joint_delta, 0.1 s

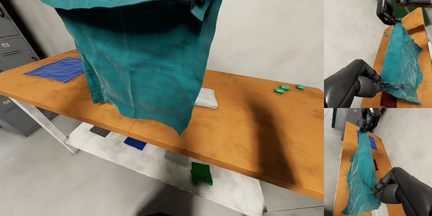R joints 149 31 -70 82 107 -102 35, 434 -106 1230, 2 2 -100, 88 47 2, 0, tips 13 41 125, 21 51 126, 1 50 126, -13 47 122, -27 49 109. L joints 141 18 -67 26 116 -106 -51, 575 167 1237, 17 -12 -98, -16 98 -14, 0, tips 16 -41 125, 21 -51 126, 3 -46 125, -12 -47 121, -27 -49 110. Torso joints 136. Head -10 30. Camera 205 -15 1213, 71 -15 -69, -16 -99 4

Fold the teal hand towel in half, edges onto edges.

R539472513434508456479500t507537482i498480491m503488494r500500500l500501500 L555460500414476484496500t504466482i497521490m502509495r500500500l500500500 E499500
